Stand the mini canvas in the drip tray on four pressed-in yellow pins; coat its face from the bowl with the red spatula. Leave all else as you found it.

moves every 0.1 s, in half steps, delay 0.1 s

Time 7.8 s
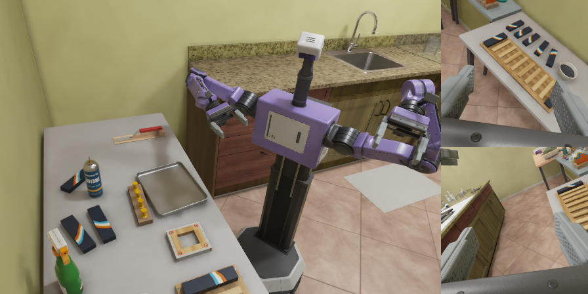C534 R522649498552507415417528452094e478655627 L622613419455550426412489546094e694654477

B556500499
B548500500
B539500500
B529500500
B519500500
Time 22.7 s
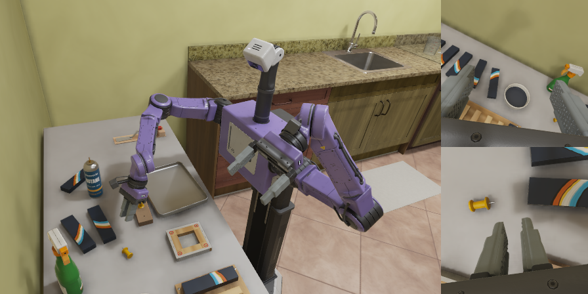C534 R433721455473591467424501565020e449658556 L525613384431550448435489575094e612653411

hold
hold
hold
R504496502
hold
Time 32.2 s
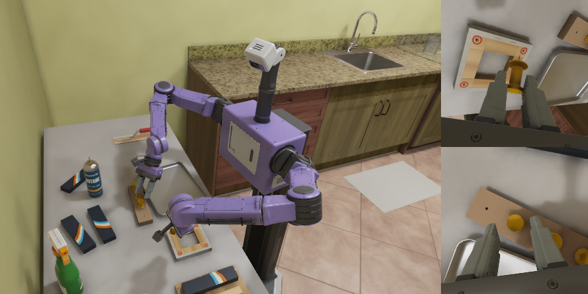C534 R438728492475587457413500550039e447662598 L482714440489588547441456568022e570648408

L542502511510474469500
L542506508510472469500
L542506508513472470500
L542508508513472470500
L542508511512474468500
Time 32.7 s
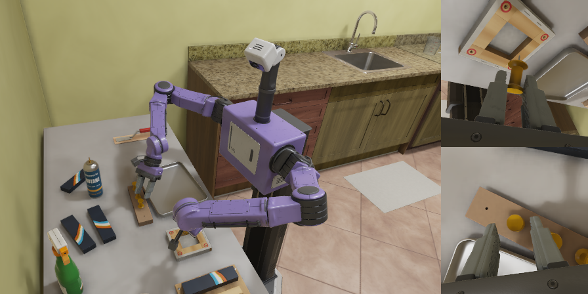C534 R438728492475587457413500550039e447662598 L491715442499584553419468549022e573648408

L542510511512474468500
L542512511512474468500
L541514509512472468500
L539516511510472469500
L534514508509476474500
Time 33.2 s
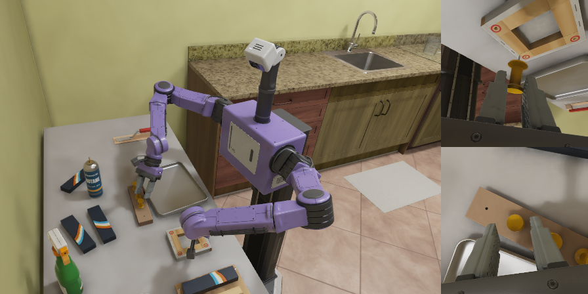C534 R438728492475587457413500550039e447662598 L501717445507578562405487527022e577650407

L527512506508482479500
L517506504505490488500
L507502502503496495500
L501500501
hold
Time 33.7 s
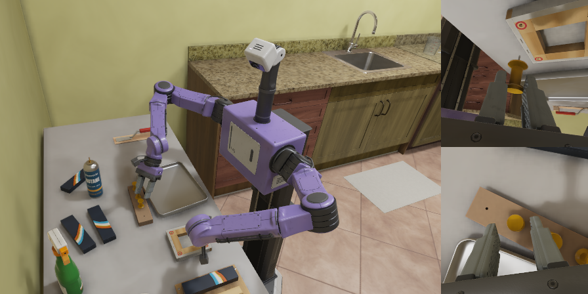C534 R438728492475587457413500550039e447662598 L506720446509573567401500514022e580651406

hold
L500520500
L500538500
L500552497
L500550497
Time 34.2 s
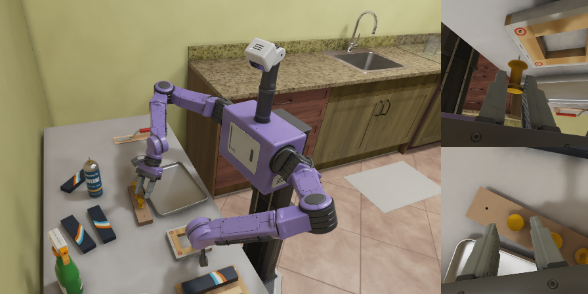C534 R439728492475587457413500550039e447662598 L506724446510573567401500514022e579652406

L500534497
hold
L500504500
hold
hold
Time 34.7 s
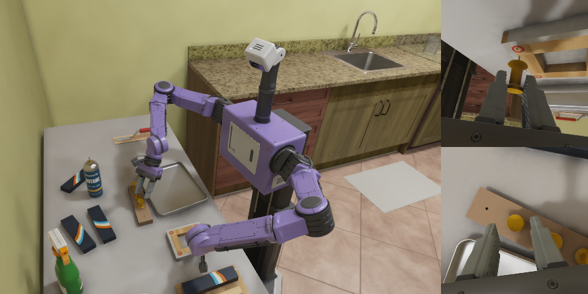C534 R439728492475587457413500550039e447662598 L506730445509573567401500514022e577655405

L501502501500500494500
L501504504501500489500
L501512504501500489500
L500518503
L500524500
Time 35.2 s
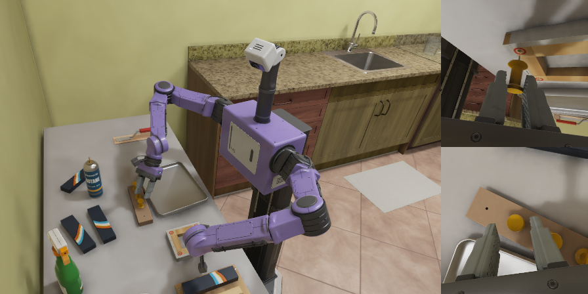C534 R438728492475587457413500550039e447662598 L506732446514572568401506514022e574655406

L501530499
L503538497
L504544496
L504540496
L502530496
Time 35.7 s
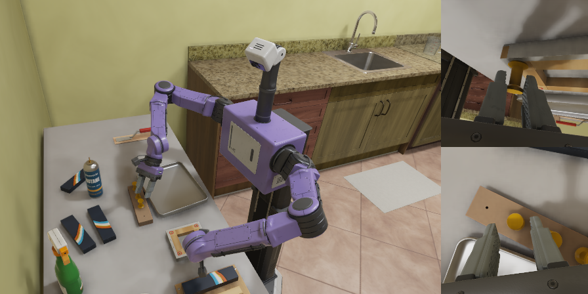C534 R439727493475587457413500550039e447661598 L507736446513571569401505514023e573657405

L500516497
L500502500e500488503
L500500500
hold
hold
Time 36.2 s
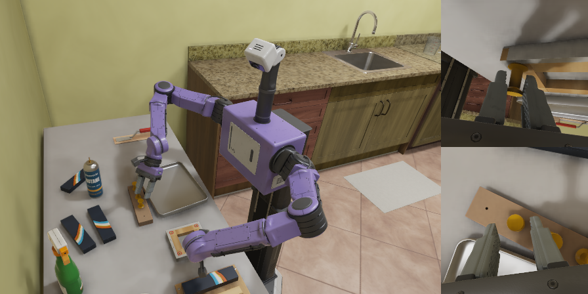C534 R438728492475587457413500550039e447662598 L506736446513572568401505514022e573656406

hold
hold
R495518491500498500500 L500500500499500499526
R490536482 L499496499
R487548477 L498472491
R489544478e492524473 L497448481500502503500
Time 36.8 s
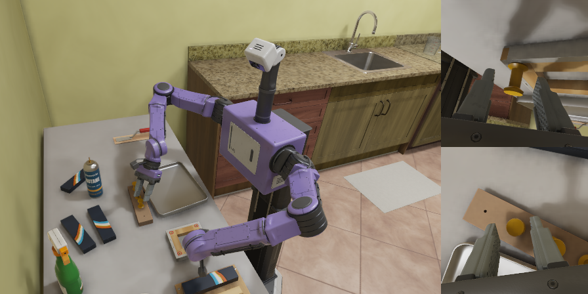C534 R437731490476587457413500549039e447662596 L506736446514573567401506514048e572656406

R492528485499500501500 L502440472496510514500
L506448468493520525500
L512464468488530535500
R501500501 L513474467486536542500
L515480463484542549500
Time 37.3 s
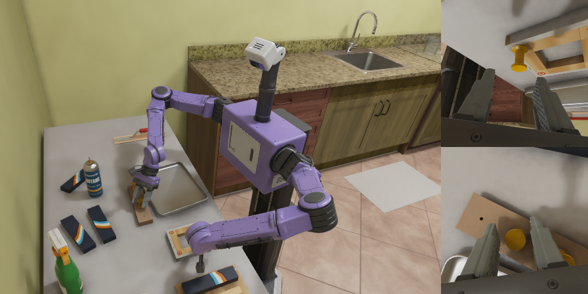C534 R436736488475586456413500549039e445666592 L507725439510578562404491527048e579651406

L515480460483544553500
L515478460483546556500
L516478461483546556500
L515476463483546556500
L514476461481546557500
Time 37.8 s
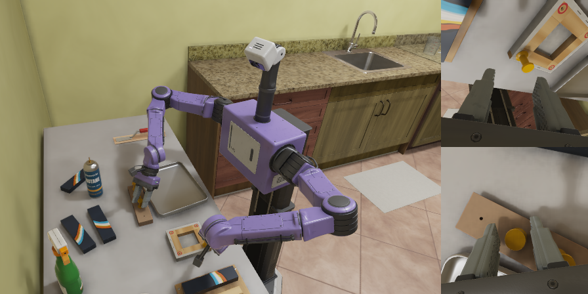C534 R436736488475586456413500549039e446666593 L511720430494586550431460560048e594653406

L514476461481546557500
L514476461483546556500
L515474463481546554500
L513474464481546554500
L513474464481548557500
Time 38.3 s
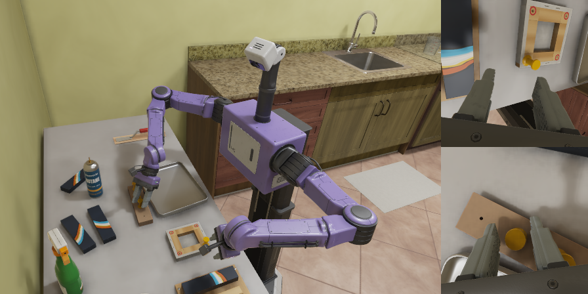C534 R436736488475586456413500549039e445666593 L514713420469585543484451586048e614667410

L515472465483548556500
L515472465483546556500
L515472465483546556500
L515472465481546557500
L516470467480546555500
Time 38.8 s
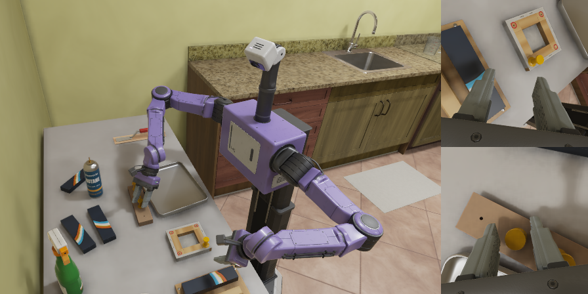C534 R436736488475586456413500549039e445666593 L518707412450573547536468588048e623679415

L516470470483544553500
L516474473484542549500
L513478478488534540500
L509484484490526531500
L505490490495516518500
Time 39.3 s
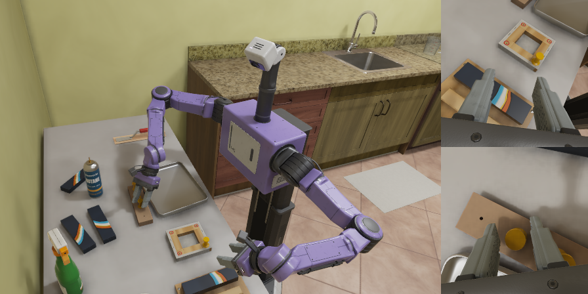C534 R436736488475586456413500549039e446666593 L521701406441559556567497574048e625683417

hold
L500498500499502501500
hold
hold
R500500500500500500477
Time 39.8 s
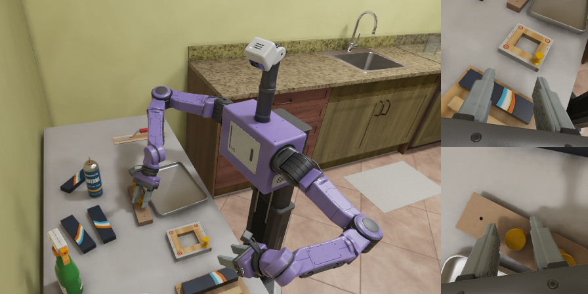C534 R436736488475586456413500549039e446666593 L521701406441558557570500572048e625683417

hold
hold
hold
hold
R500500500500500500493
R500500500500500500504
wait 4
R500476500
R501452499
R506420495
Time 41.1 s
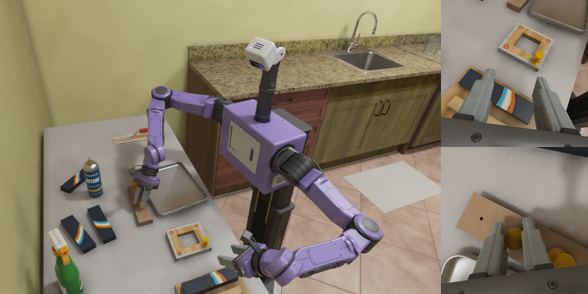C534 R436736488475587456413500549022e446665593 L521701406441558557570500572048e625683417

R518408487
R542426463500498500500e502462466
R570462437e497474430
R588492419501496499500e495484408
R593502412500496500500e500484395
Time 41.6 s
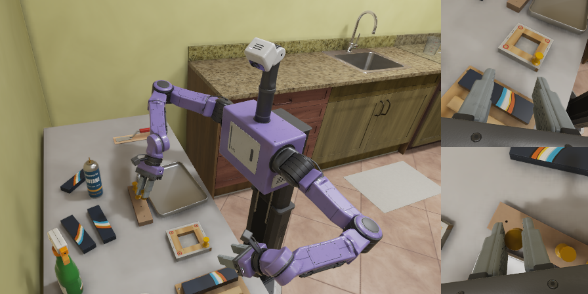C534 R443720482475586456413500549022e446657588 L521701406441558557570500572048e624684417

R594506413500494500500e508488391
R596504415e515490390
R594504416499496499500e522492392 L501500501
R594504416499496499500e530496393
R594504416e537498394
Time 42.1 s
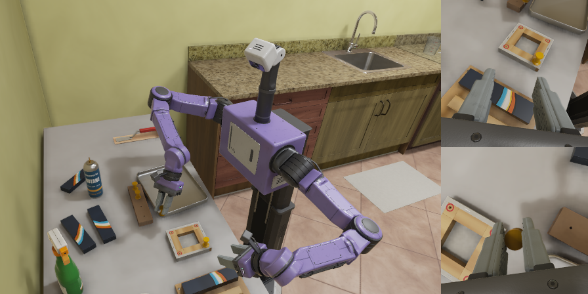C534 R464720462477587456411500546022e448654563 L521701406441558557570500572048e624684417

R594504416499496501500e543502400
R582502424499496501500
R569504439
R540500464
R516500485499498499500
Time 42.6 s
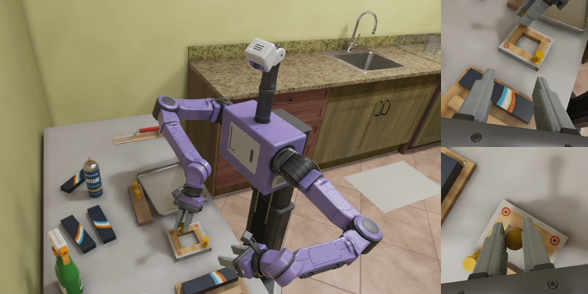C534 R485722443478587455410500543022e459654539 L521701406441558557570500572048e624684417

hold
hold
hold
R491516481500500500490
R484532464e508532476
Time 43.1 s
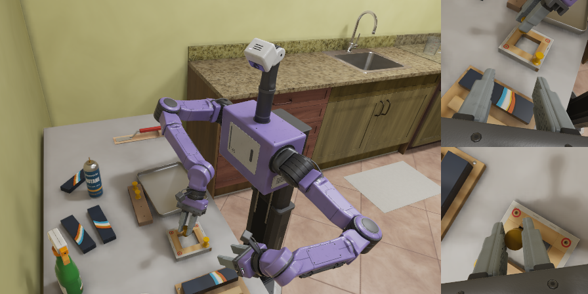C534 R486722442479587455410501543022e459654539 L521701406441558557570500572048e624684417

R476546452e512544471
R476548455499500501500e513542472
R482544468e511534479
R491538484e506528486
R497534497
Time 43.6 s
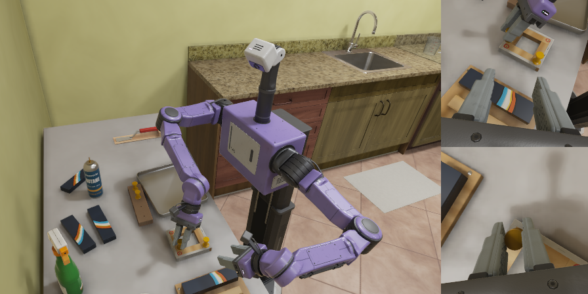C534 R482731433479587455410500543022e462662533 L521701406441558557570500572048e625684417

R500536500
R497544500
R499550499
R499544499
R499536499
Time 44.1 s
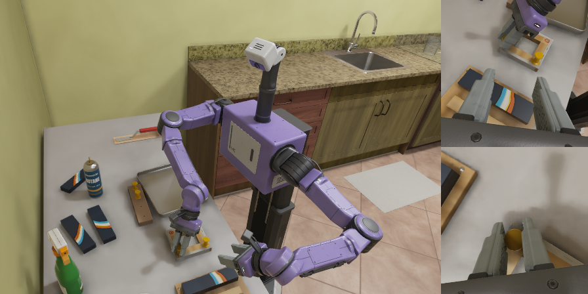C534 R482737432478586453410500543022e462665532 L522700406441558557570501572048e625683417

R499520499
R500502500e499502501
R500498500
hold
hold
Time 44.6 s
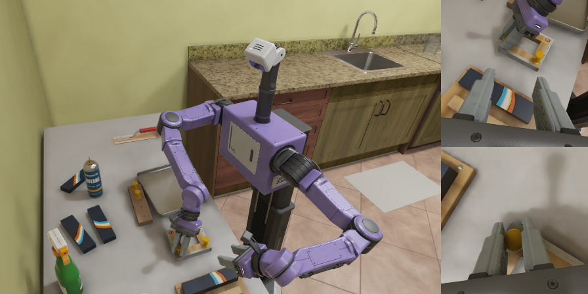C534 R482738433478586454410500543022e462666532 L521701406441558557570500572048e625684417

hold
hold
R500498500500500500517
hold
hold
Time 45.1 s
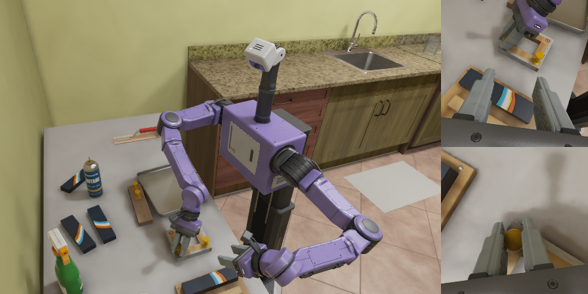C534 R482738432479586454410500543029e462666532 L521701406441558557570500572048e625684417

hold
R500496500
R499472501
R497446505
R481430527501502499500e480464531
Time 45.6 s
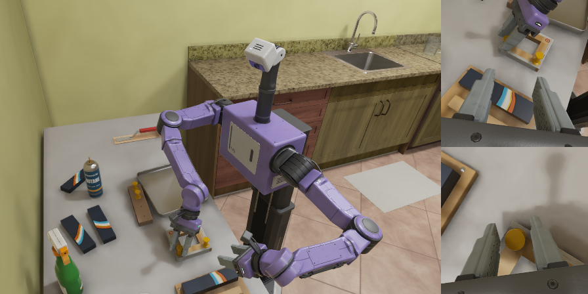C534 R481733433478586454410500543039e462663533 L521701406441558557570500572048e625684417

R463436555504504499500e466464555
R443460583506506498500e453470577
R432484598507508496500e451476589
R427502605507508496500e452488596
R427506608507508496500e459492598
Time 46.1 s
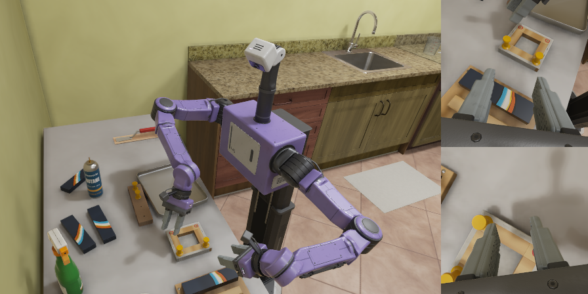C534 R471725448478588458411500546039e454657545 L521701406441558557570500572048e625684417

R427506608507508496500e464496604
R427506608509508495500e471498606
R426506609509508495500e478504605
R426506609509508495500e485504607
R426506609507510496500e492508606
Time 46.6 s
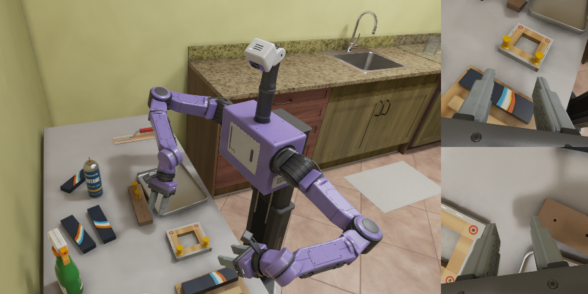C534 R455725472479591464414501551039e447656569 L521701406441558557570500572048e625684417

R427506608507510496500e500510605
R427506608507508496500e507510604
R427506605507508496500e513510598
R435506595507508496500e515512586
R446504578506506498500e515514567
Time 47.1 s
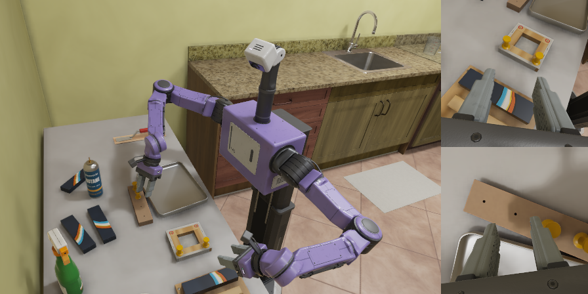C534 R438727496479593469418501557039e447658593 L521701406441558557570500572048e624684417

R467504548
R486502520
hold
R500500500
hold
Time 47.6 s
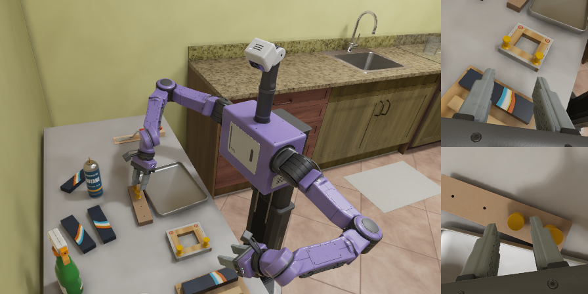C534 R433727504480594472419500559039e449660602 L521701406441558557570500572048e625684417

R500504500
R496520496501502499500
R492538488
R490550485
R490548485
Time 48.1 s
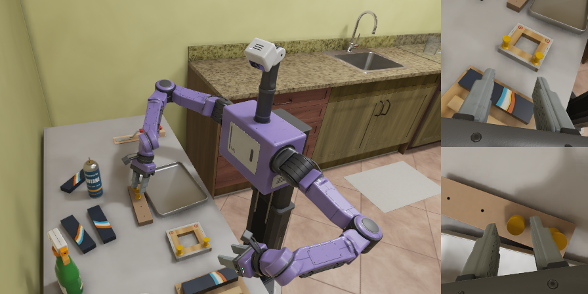C534 R432733503480594473419500559039e448661599 L521701406441558557570500572048e625684417

R492532491
hold
hold
hold
hold
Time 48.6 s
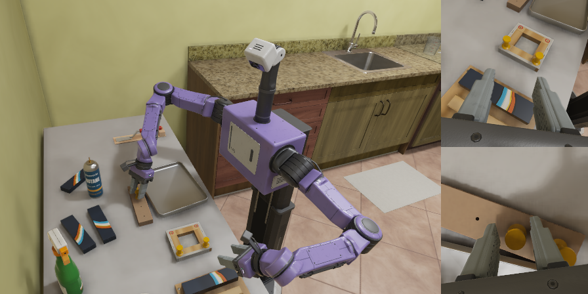C534 R431737501480594473419500559039e447663597 L521701406441558557570500572048e625684417

R500500500500500500477
hold
hold
hold
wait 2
R500480500
